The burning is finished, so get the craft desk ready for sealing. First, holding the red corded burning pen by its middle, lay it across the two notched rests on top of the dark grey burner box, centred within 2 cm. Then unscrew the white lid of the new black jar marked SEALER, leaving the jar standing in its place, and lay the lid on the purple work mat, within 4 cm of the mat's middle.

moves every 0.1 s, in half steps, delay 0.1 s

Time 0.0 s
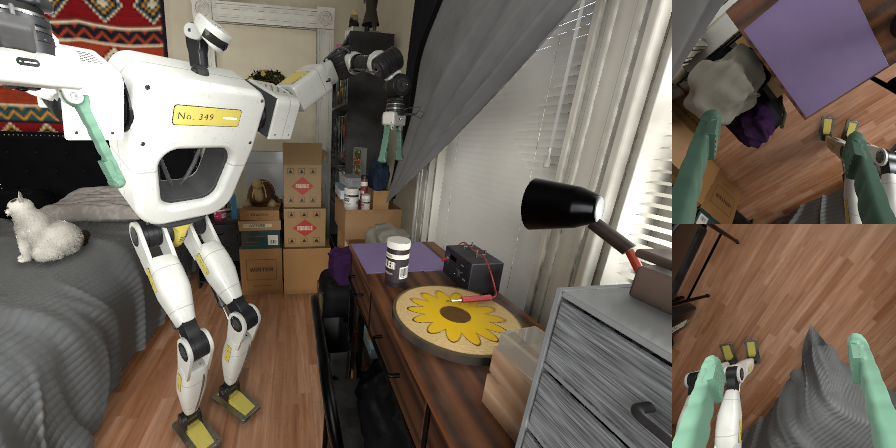C517 R407518349500600500439500421124e339418371 L553521543500600500439500421124e506428597

hold
R500506500 L500506500
R500518500e502516498 L500518500e502512498
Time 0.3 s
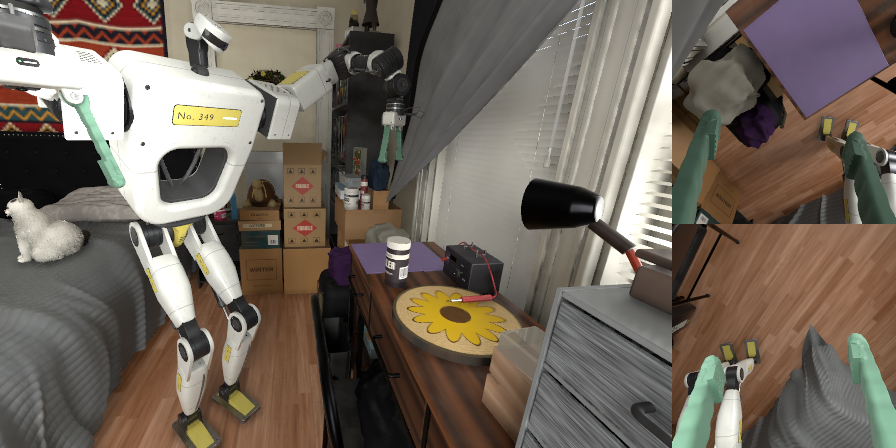C517 R407518349500600500439500421124e339418371 L553522543500600500439500421124e506428597

R500532500e501532496 L500532500e501526496
R500542500e501542494 L500542500500500502500e502538498
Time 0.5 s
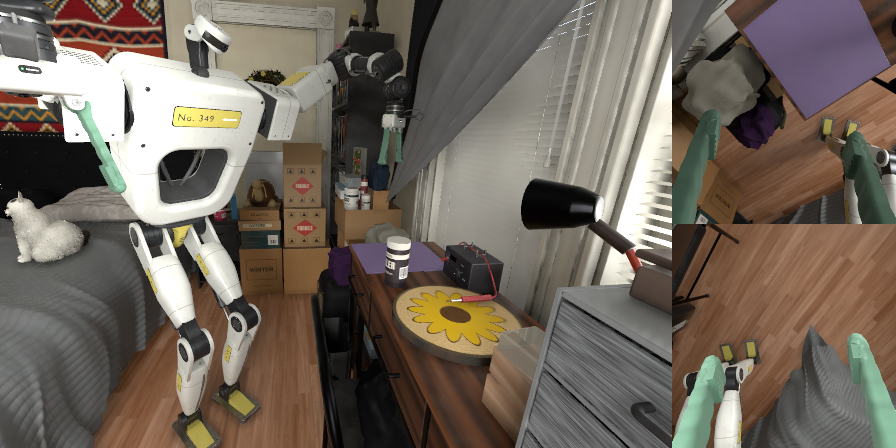C517 R407521349500600500439500421124e339420371 L553524543500600500439500421124e506429597

R500548500500500500500e502546491 L500548500e506544501
R500550500e502546491 L500548500e505542503
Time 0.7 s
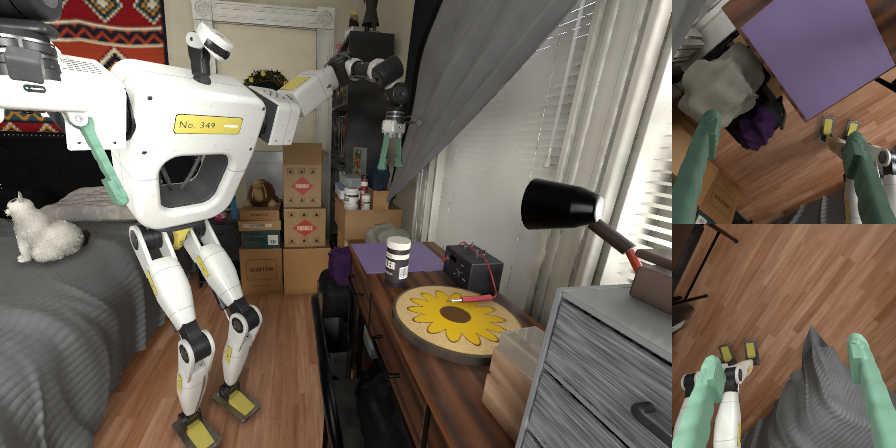C517 R407526349500600500439500421124e339424370 L553529543499600500439500421124e507433596

R500542500e501542494 L500542500e502540502
R500538500e499540496 L500538500e502538502
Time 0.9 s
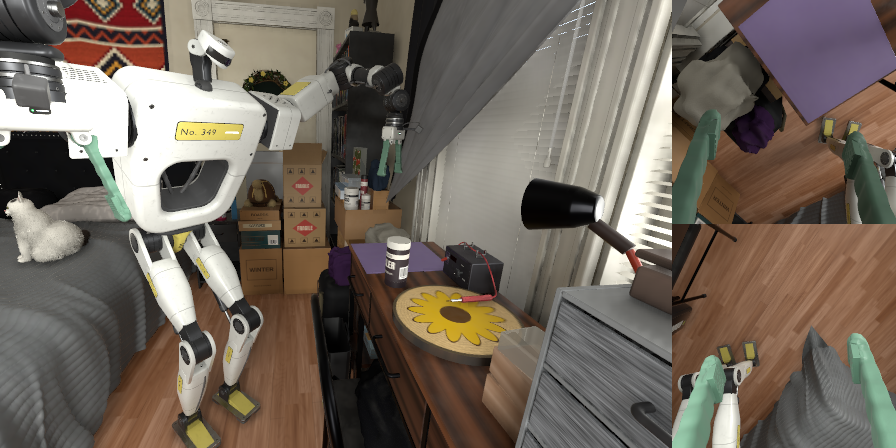C517 R407531349499600500439500421124e339429369 L553535543499600500439500421124e507438597

R500538500e501538496 L500538500e502538502
R500538500e501538496 L500538500e502538502
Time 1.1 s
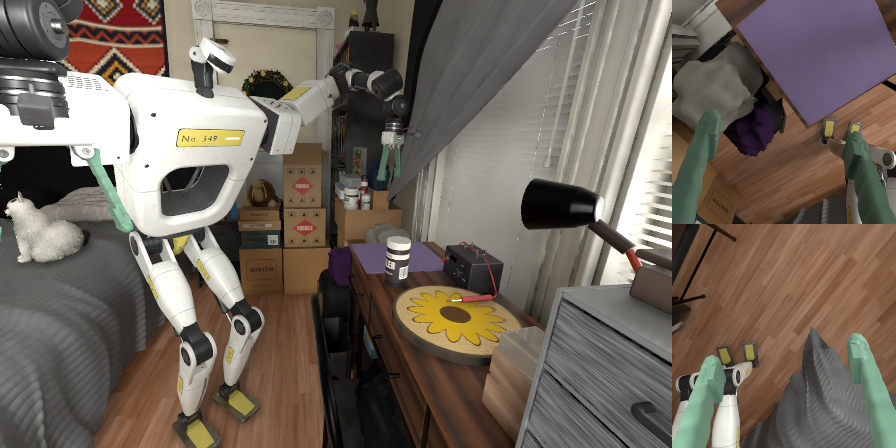C517 R407536349500600500439500421124e339434369 L553539543499600500439500421124e508443597

R500536500e499538496 L500538500e502538502
R500536500e499538496 L500538500e500538502
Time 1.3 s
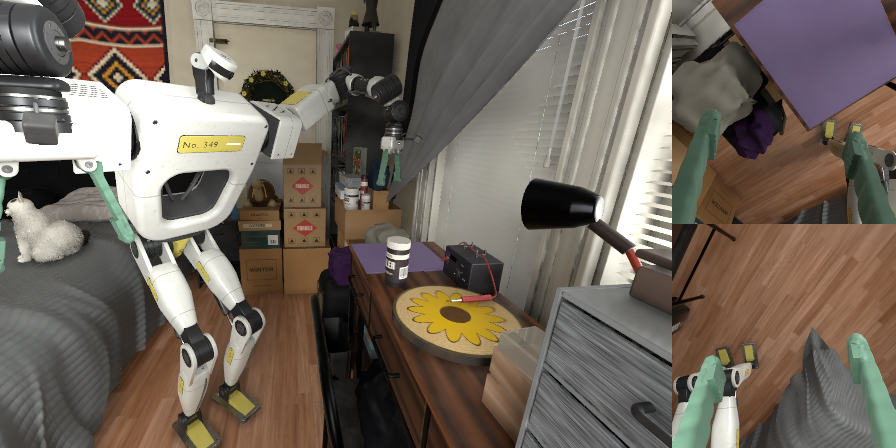C517 R407540349500600500439500421124e339438368 L553543543499600500439500421124e508447597

R500538500e499540496 L500538500e502538502
R500538500e499540496 L500538500e500538502
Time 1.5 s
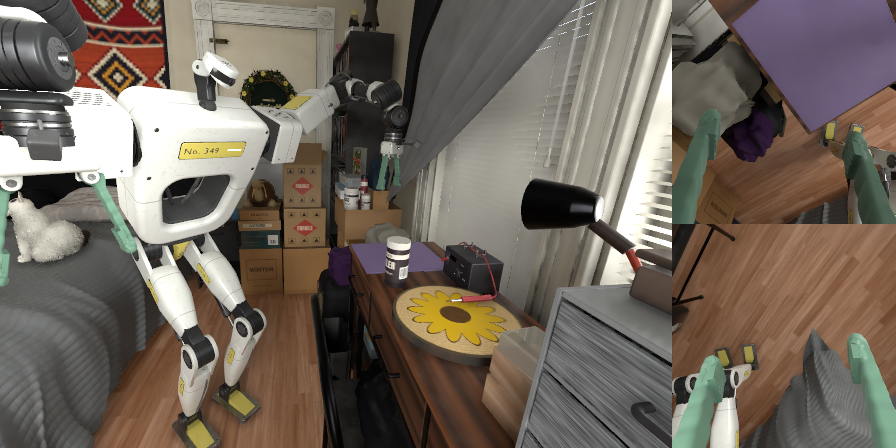C517 R407544349500600500439500421124e339442368 L553548543499600500439500421124e508451597

R500534500e498538498 L502534500500500498500e498536502
R500524500e496532501 L500522500e497530503
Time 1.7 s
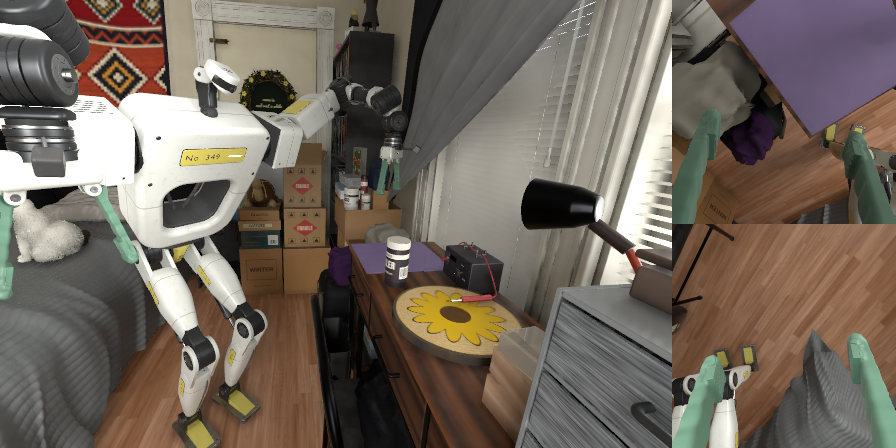C517 R407548349500600500439500421124e339447367 L553552543499600500439500421124e508455598

Re497514503
hold
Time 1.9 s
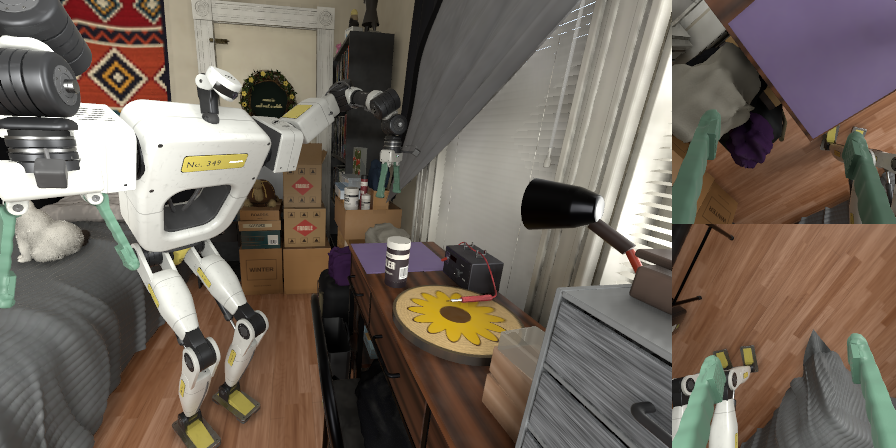C517 R407550349500600500439500421124e338451368 L553554543500600500439500421124e508459598

hold
L500504500
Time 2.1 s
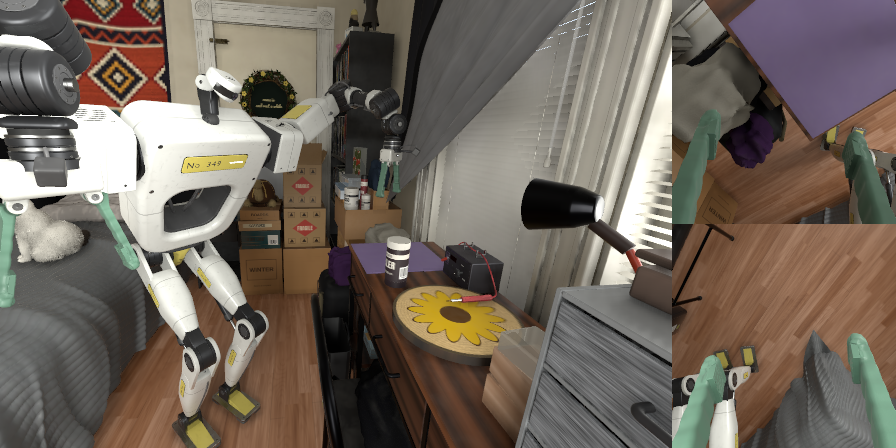C517 R407550349500600500439500421124e338451368 L553553543500600500439500421124e507459598

hold
hold
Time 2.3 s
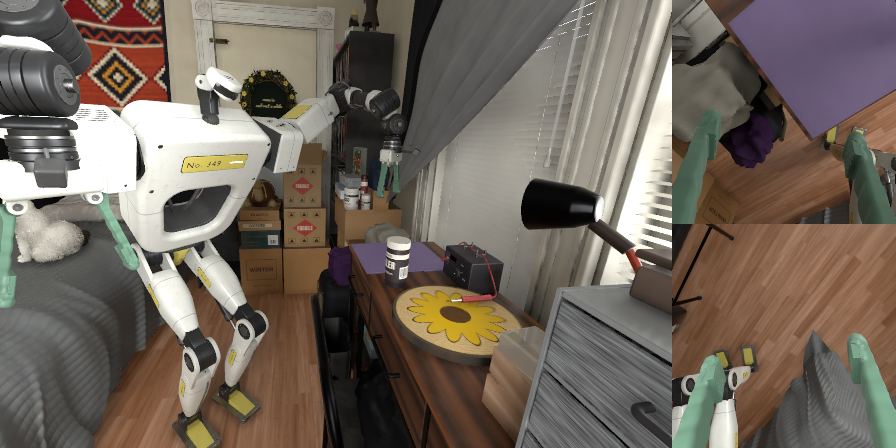C517 R407550349500600500439500421124e339451368 L553554543500600500439500421124e508459598

L505502495495498495500e492500512
L512504487487496488500
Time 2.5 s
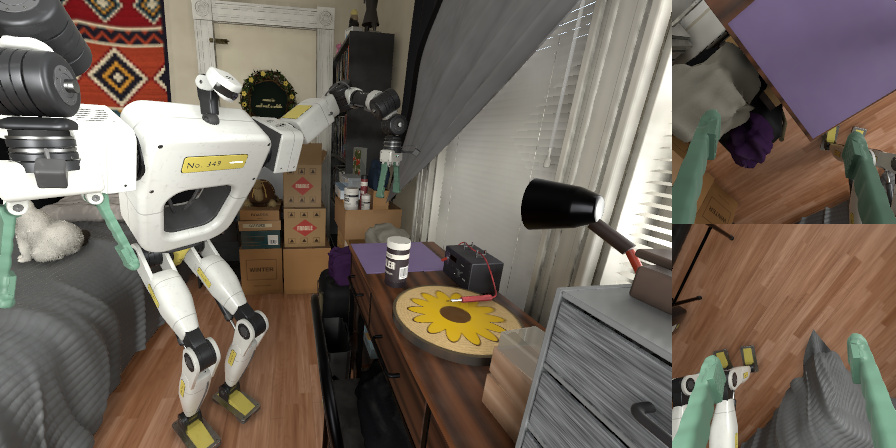C517 R408550349500600500439500421124e339451368 L553554542500600500439500420124e508459598

L520508479478492482500
L528510471468490474500
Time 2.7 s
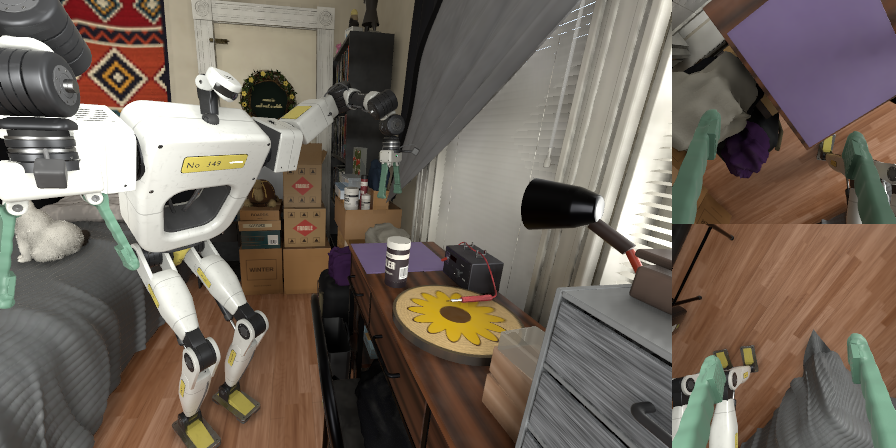C517 R407550349500600500439500421124e339451368 L555554540506600494441498419124e506460601

L535510464461488472500
L536508459461488470500
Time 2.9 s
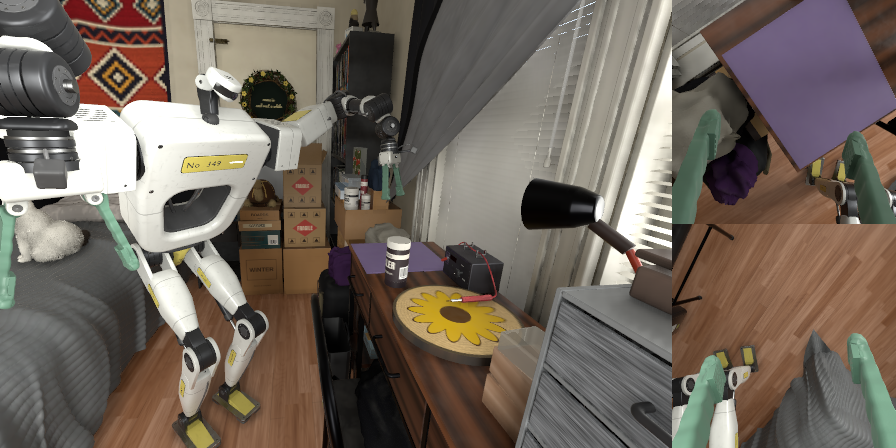C517 R407550349500600500439500421124e339451368 L558555537517597481444493417124e505467610

R500500500 L534506460463488471500
L533504462466488475500
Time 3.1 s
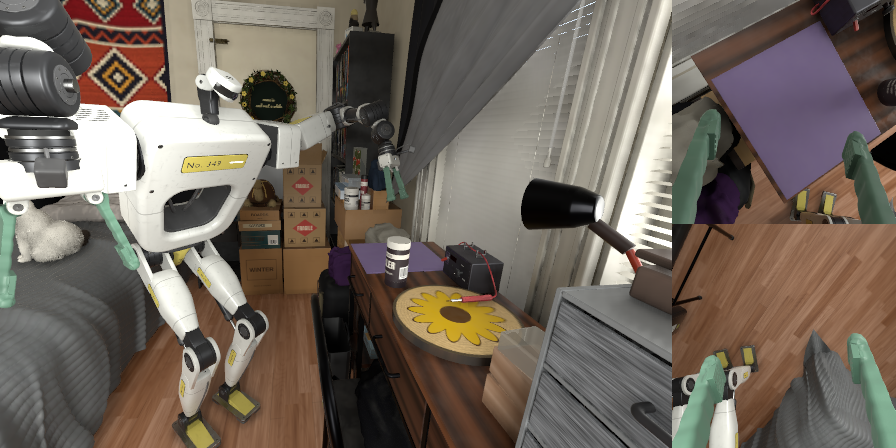C517 R407550349500600500439500421124e339451368 L562556533528591468447487416124e504479619

L532502466471490478500
L526502470475492481500
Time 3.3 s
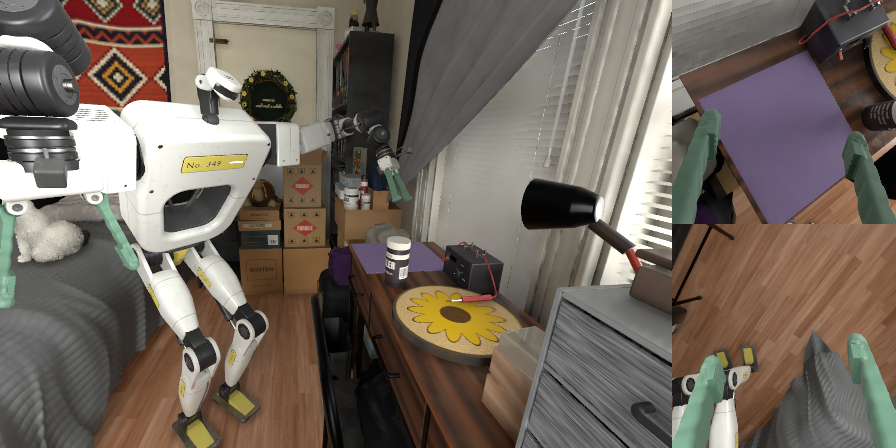C517 R407550349500600500439500421124e338451368 L566556529537583459449481416124e504493625

L523502473478494482500e510644500
L526502468478494482500
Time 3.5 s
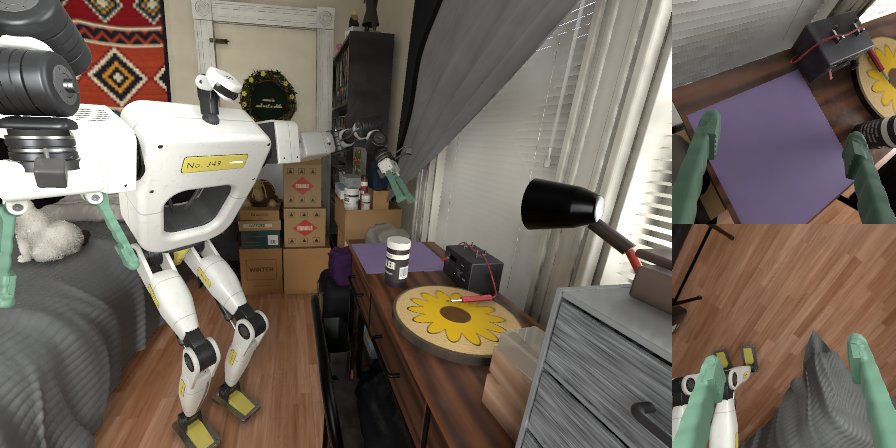C517 R407550349500600500439500421124e338451368 L568556525544576452450477417124e505507627

L537502461471490478500
L547498451465486473500
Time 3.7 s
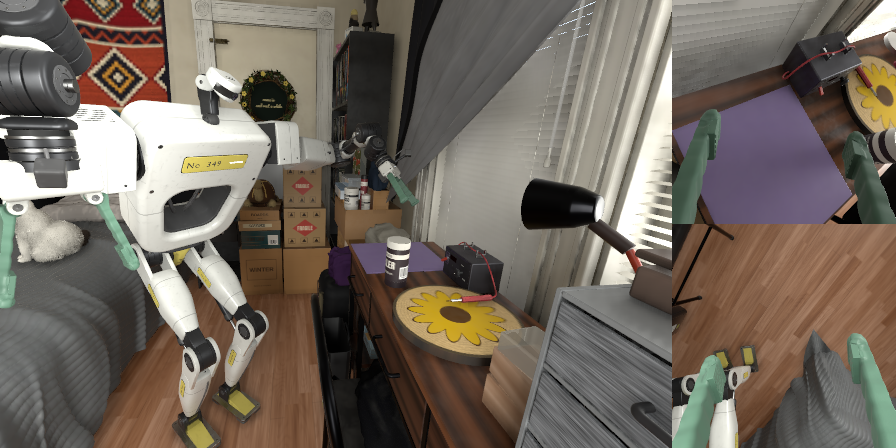C517 R407550349500600500439500421124e338451368 L572556522551568447450473418124e505522626

L551496442465486471500
L554494437467486470500
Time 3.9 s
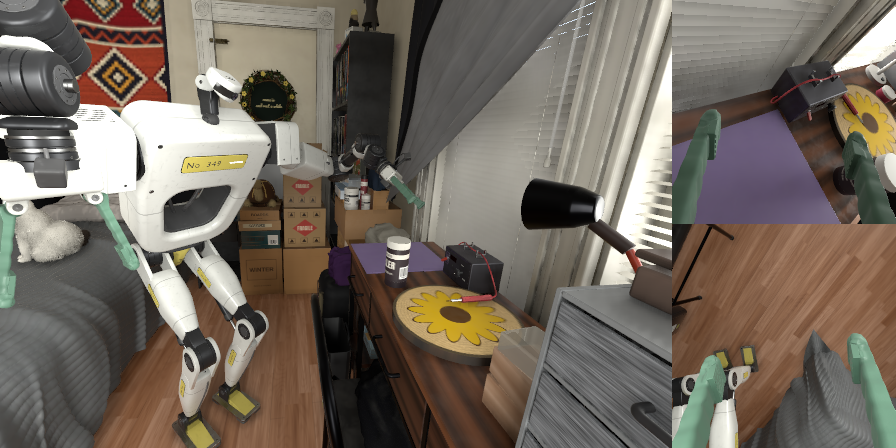C517 R407550349500600500439500421124e338451368 L577556516560555442452467419124e504539623

L557492432469484472500
L558490428474484475500
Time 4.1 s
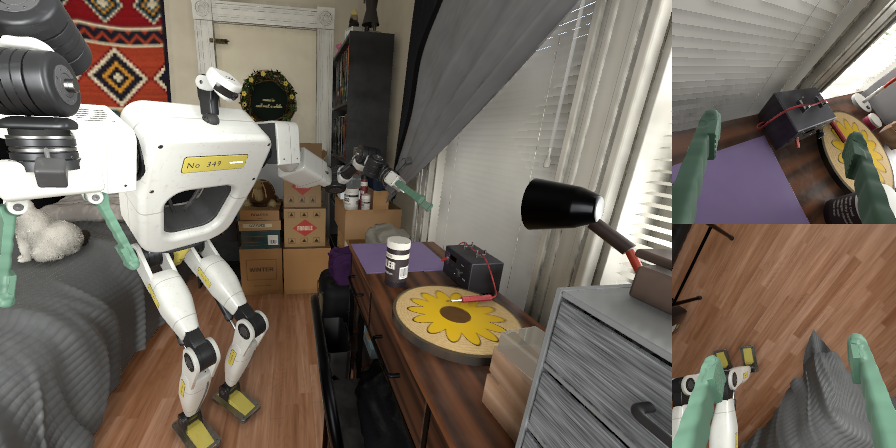C517 R407550349500600500439500421124e338451368 L583556509568541439452462421124e502553619

L557488424483482477500
L554490419492480481500
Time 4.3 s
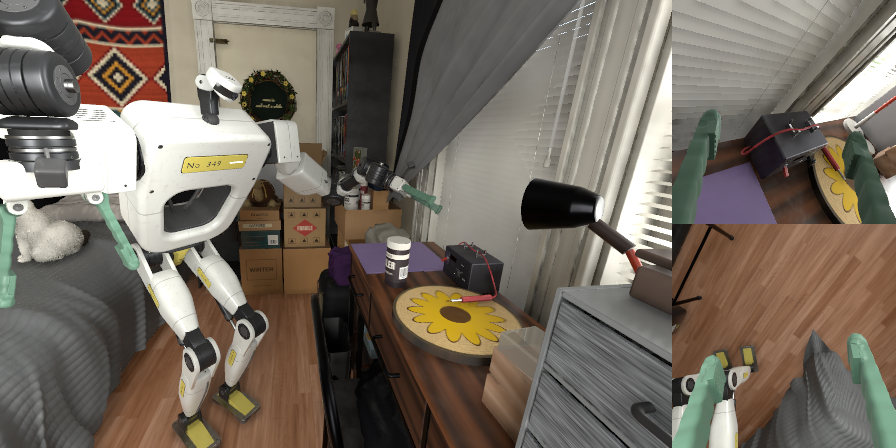C517 R407550349500600500439500421124e339451368 L589554501575530441454459421124e501565610

L550490411499480488500
L545492408507478494500
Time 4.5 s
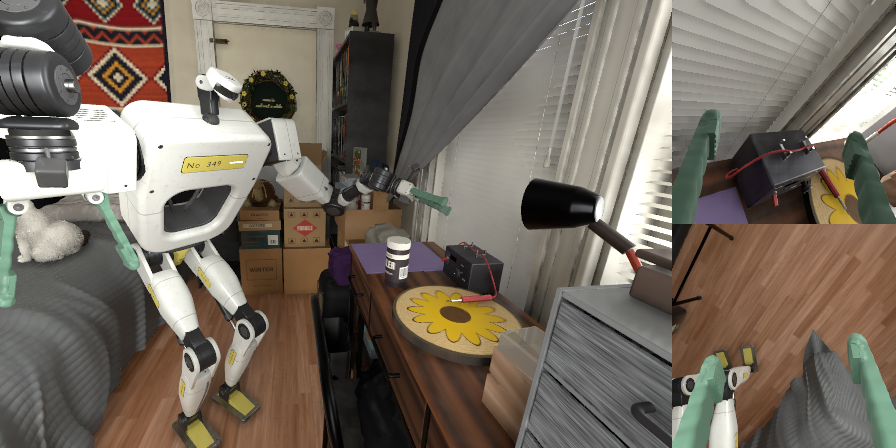C517 R407550349500600500439500421124e339451368 L597553489582525448459461418124e504577590

L537498408515478503500
L525506410521478512460
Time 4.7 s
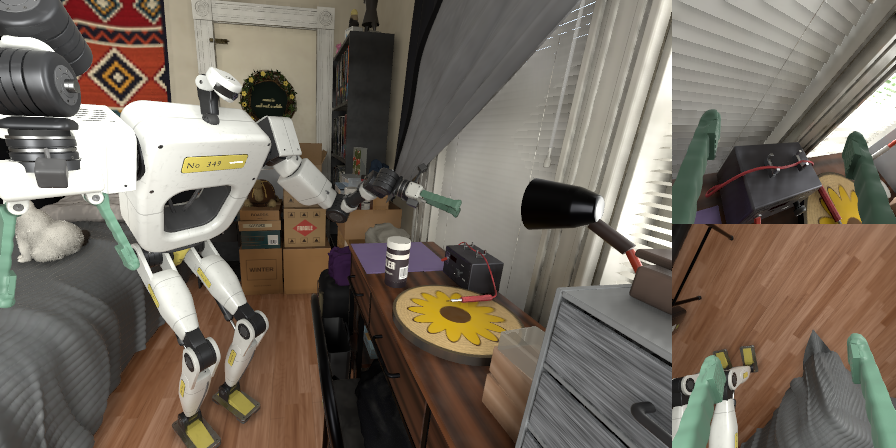C517 R407550349500600500439500421124e339451368 L600553481585526454465464414124e507578583

L516510413524476517460
L506518415525478521460
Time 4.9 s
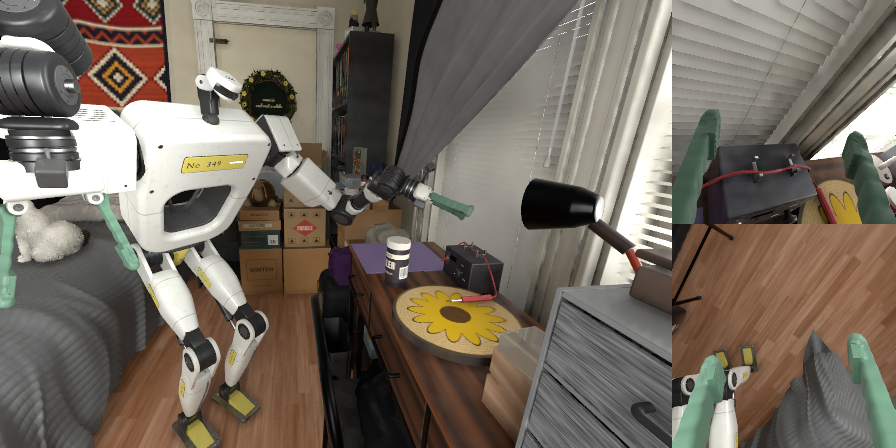C517 R407550349500600500439500421124e339451368 L602554472586535464474469408124e513576569

L494524417524480527500
L484532419523480532460
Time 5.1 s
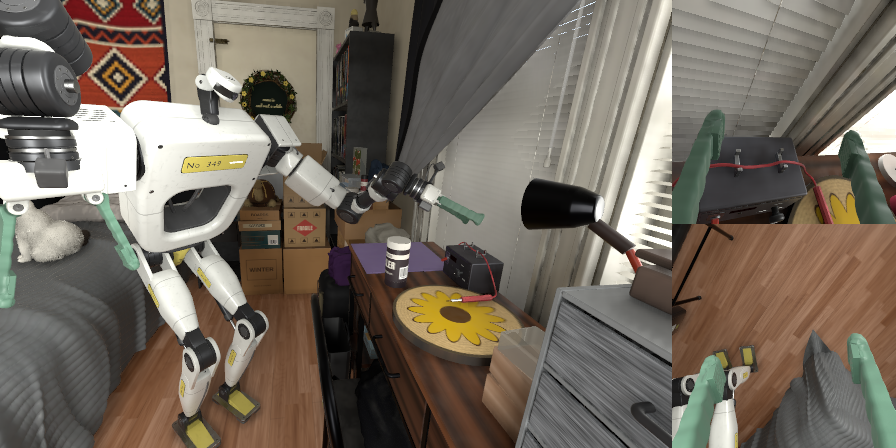C517 R407550349500600500439500421124e339451368 L603556462586545475484477404111e519570555

L476538419522482534460
L469544423518484537460
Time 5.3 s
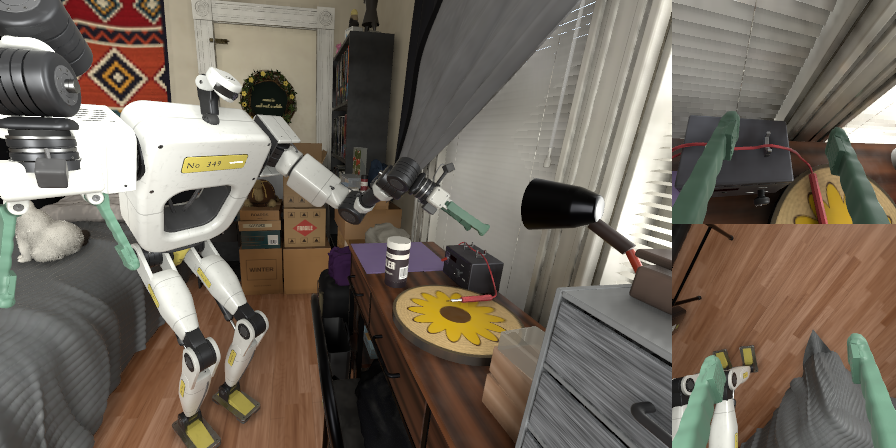C517 R407550349500600500439500421124e339451368 L601560453581557486494484401083e520566539

L462548429514484538461
L458552431512486538500
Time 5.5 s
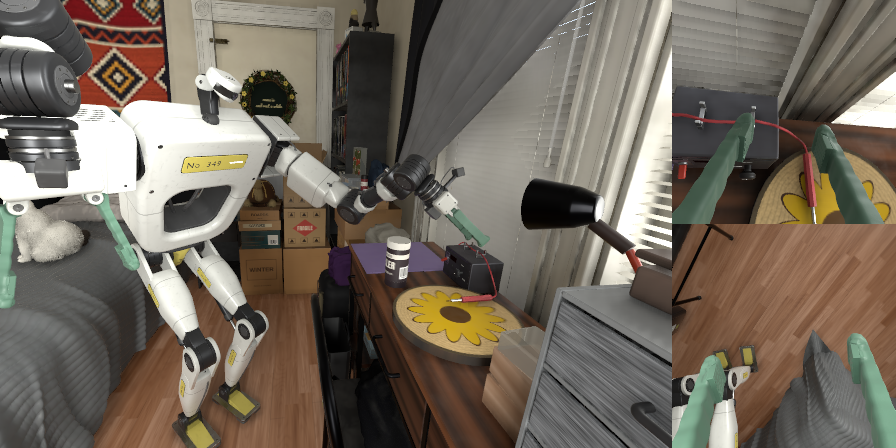C517 R407550349500600500439500421124e339451368 L597565445572569495502490401054e519561524

L457554434508486537500
L456554440503488534500
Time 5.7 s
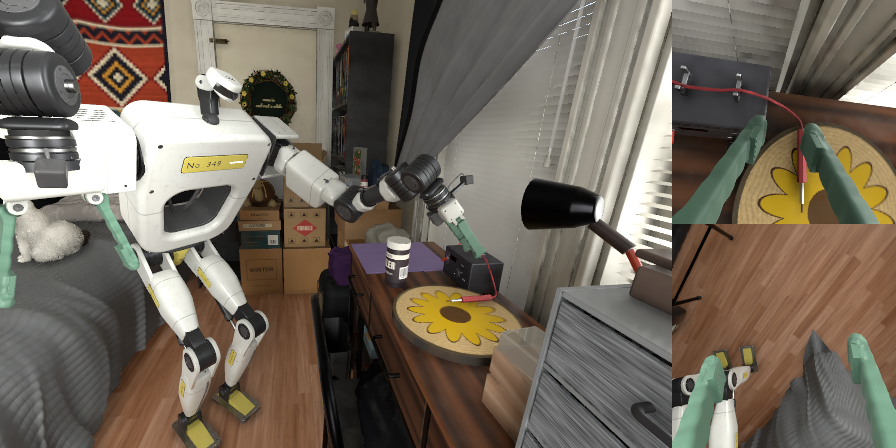C517 R407550349500600500439500421124e339451368 L591573436559581503510496401036e514553506

L460550449503490530500
L467542460501492524500
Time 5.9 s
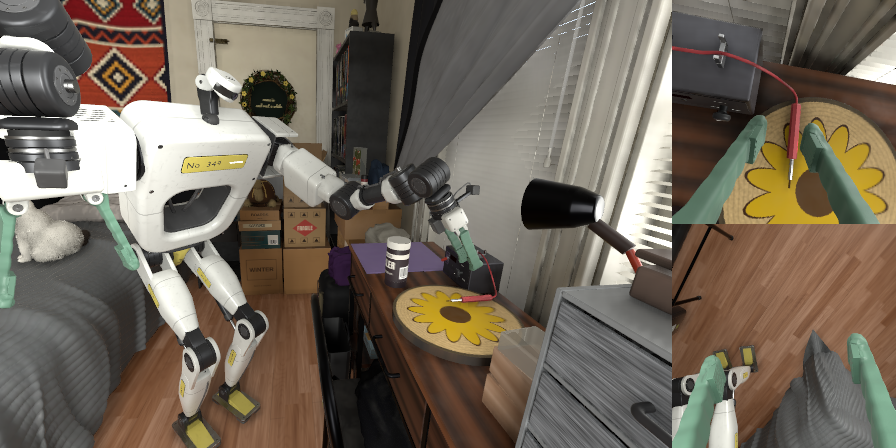C517 R407550349500600500439500421124e339451368 L587577431551586505514498401036e512551502

L476528473500494516500
L486518485498498511500
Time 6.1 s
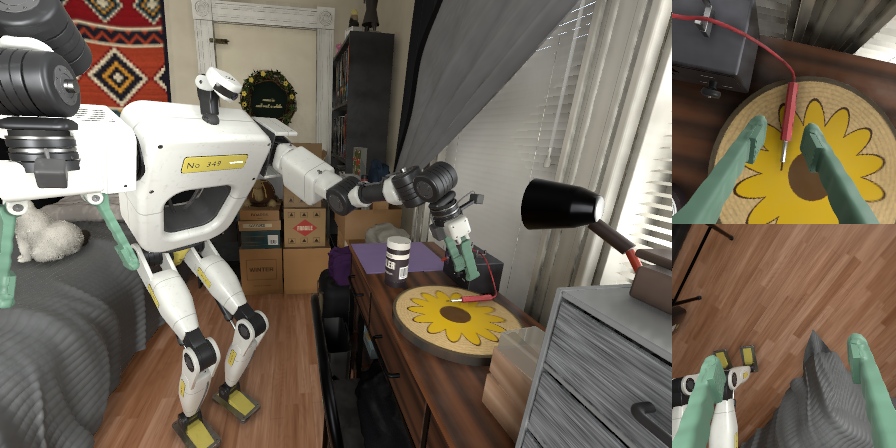C517 R407550349500600500439500421124e339451368 L584581427543590508517500401036e509545495

L494508493
hold
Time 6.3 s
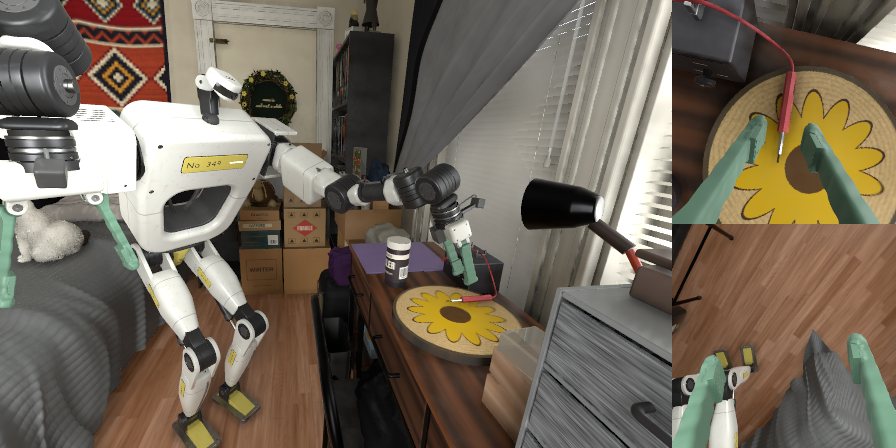C517 R407550349500600500439500421124e339451368 L583583425540591507517500402036e508543493

L500500500500500500500
hold
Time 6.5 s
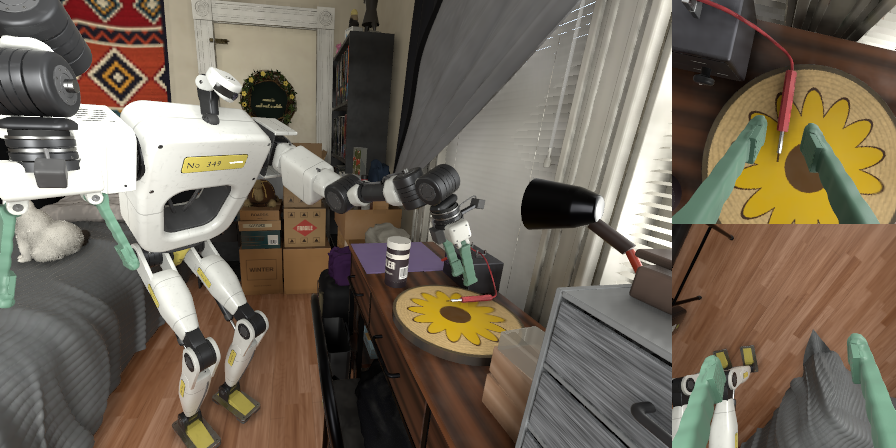C517 R407550349500600500439500421124e339451368 L583583425540591507517500402036e508543493

hold
L504510501
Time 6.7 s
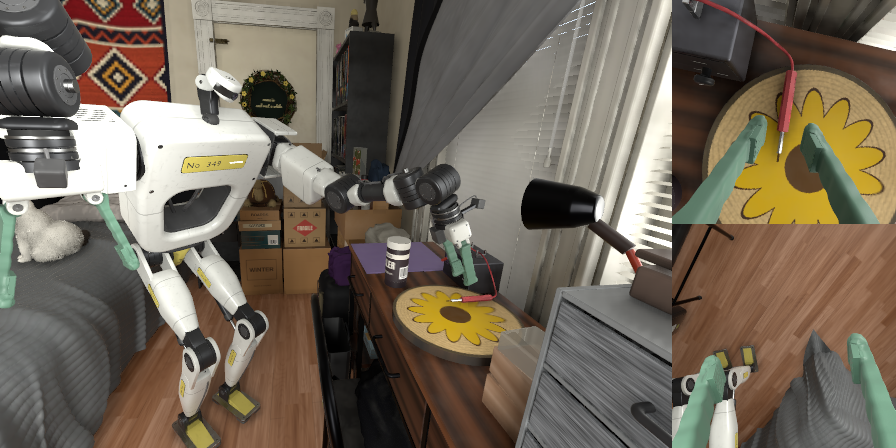C517 R407550349500600500439500421124e339451368 L583582425540591507517500402036e508543493

L511522502
L516536500
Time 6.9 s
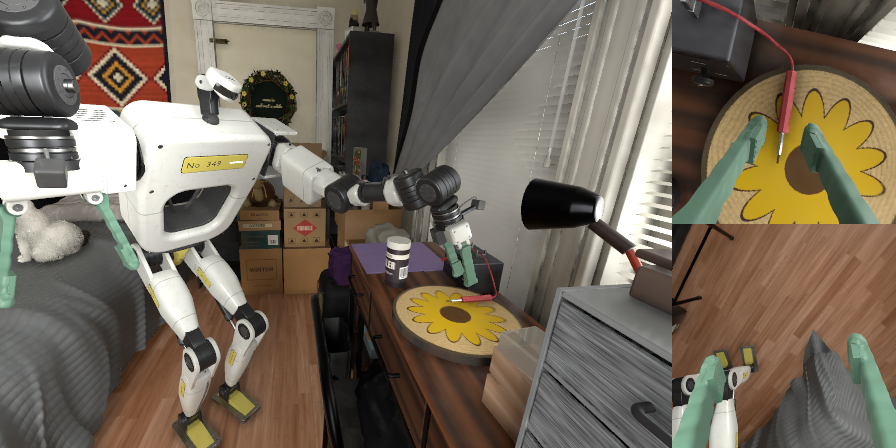C517 R407550349500600500439500421124e339451368 L584585426540591507517500402036e508543493

L521546502
L521548502
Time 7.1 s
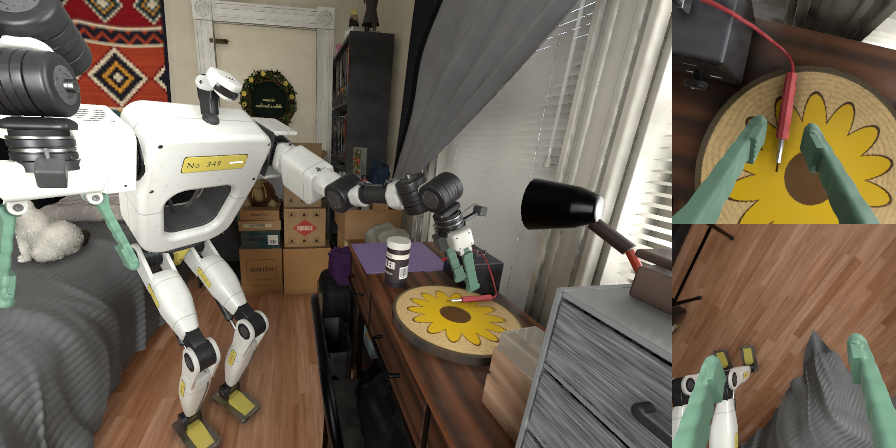C517 R407550349500600500439500421124e339451368 L586590426540591507517500402036e508542492

L519544502
L515534501
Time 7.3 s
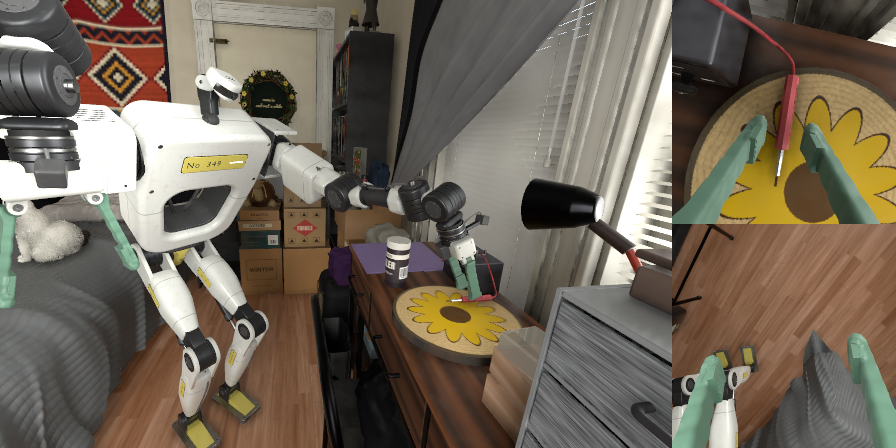C517 R407550349500600500439500421124e339451368 L588595426540591508518501402036e508541492

L511522502498500498472
L506510501
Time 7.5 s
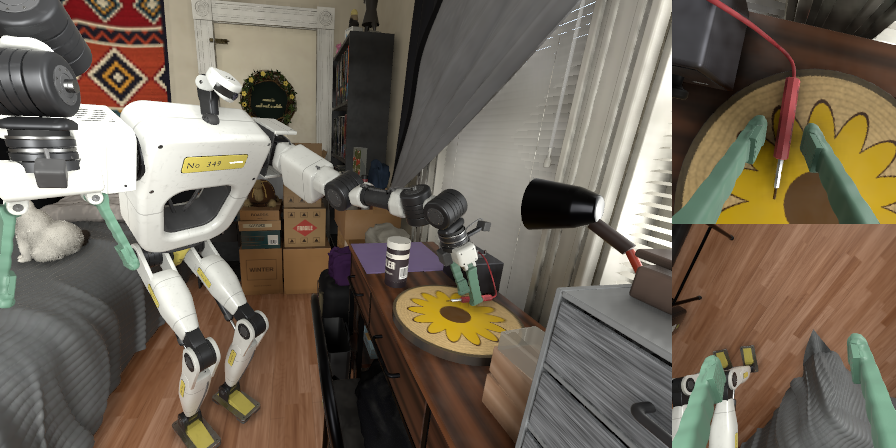C517 R407550349500600500439500421124e339451368 L589597426540591507518500402036e508541491

L502504500500500500500
hold
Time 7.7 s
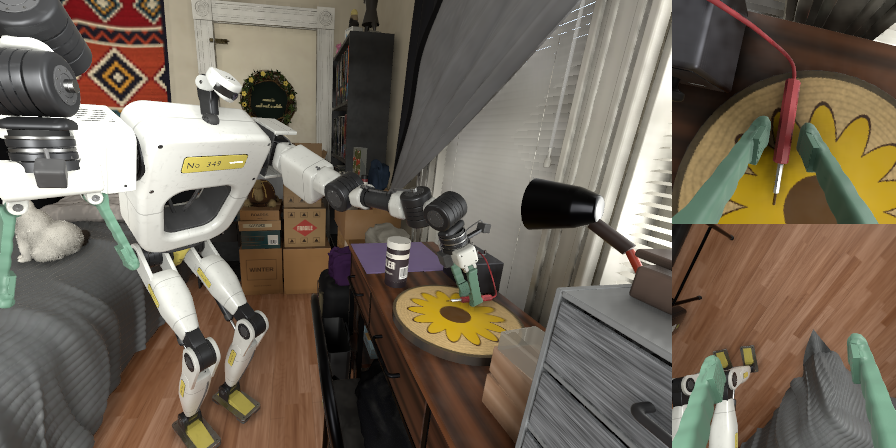C517 R407550349500600500439500421124e339451368 L590598426540591507518500402023e508541492

hold
hold
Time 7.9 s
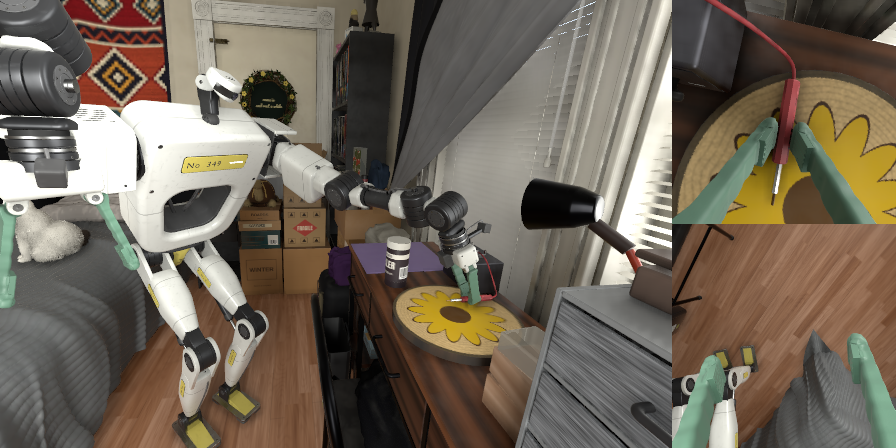C517 R407550349500600500439500421124e339451368 L590598426540591507518500402015e508540491

L500498502
L500486502500500498500
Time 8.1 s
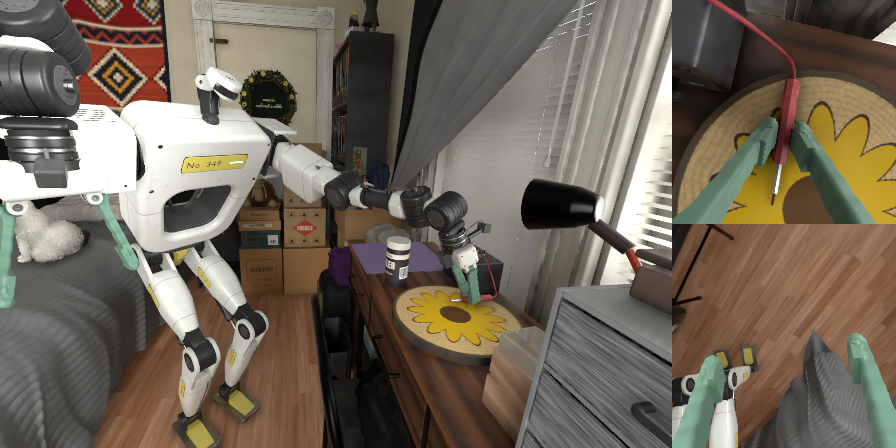C517 R407550349500600500439500421124e339451368 L590598426540591507518500402015e508541491

L500470500499500494500
L498446500495500489500
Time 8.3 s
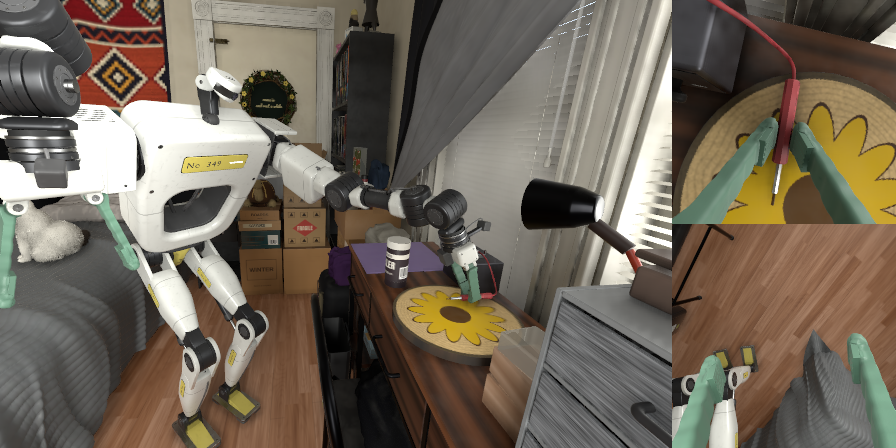C517 R407550349500600500439500421124e339451368 L590596426541591507517499402015e508541492

L497424505495500485500
L496412509494500483500
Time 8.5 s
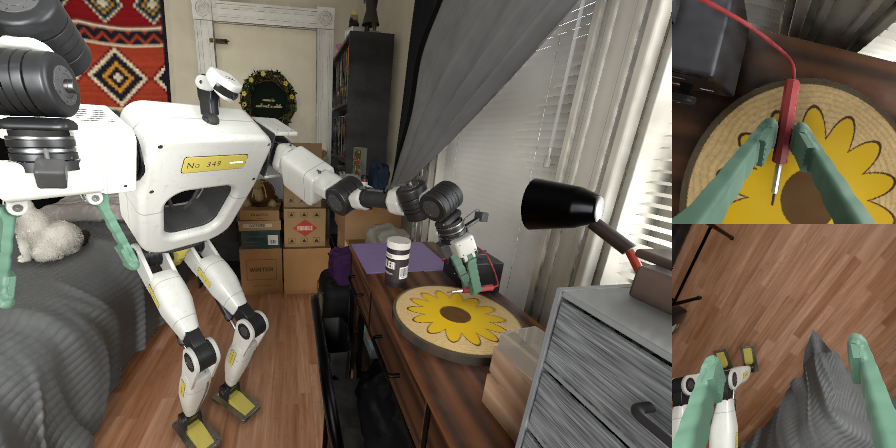C517 R407550349500600500439500421124e339451368 L589589426546589505517496402015e509545494

L494404511492500481500
L491400516489498480500
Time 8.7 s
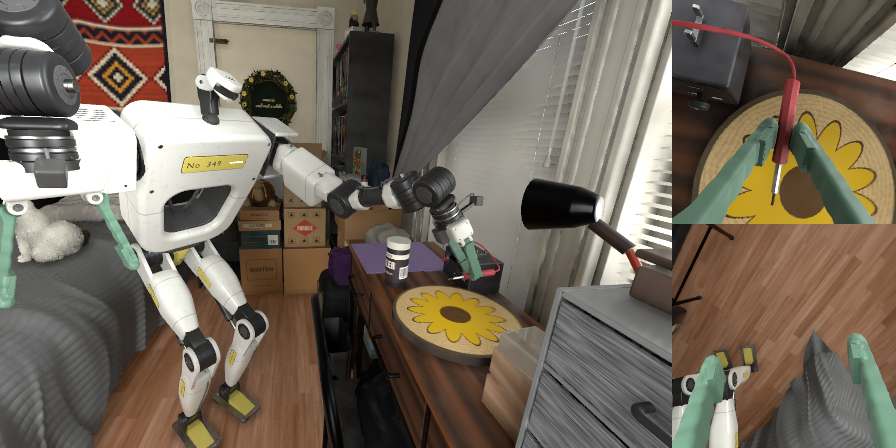C517 R407550349500600500439500421124e339451368 L589579427552585502516492402015e510548498

L488402521489496480500
L485402524487496478500
